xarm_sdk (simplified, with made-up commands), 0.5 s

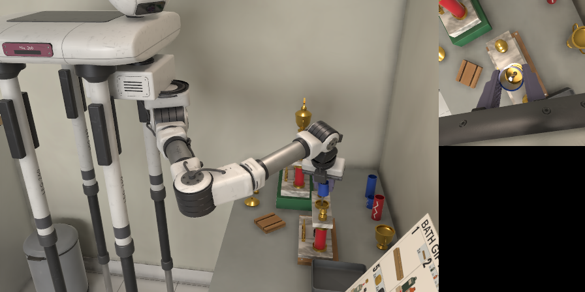R 706 -7 207, 10 43 -90, 97 -24 0, 31. Base. Camera 625 -1096 856, -19 88 -44, 98 20 -3
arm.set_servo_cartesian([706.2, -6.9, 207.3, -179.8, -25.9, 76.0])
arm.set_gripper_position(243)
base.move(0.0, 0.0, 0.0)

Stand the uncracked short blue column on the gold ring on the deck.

arm.set_servo_cartesian([706.3, -6.3, 165.6, -180.3, -25.5, 76.2])
arm.set_gripper_position(205)
base.move(-0.2, 0.0, 0.0)
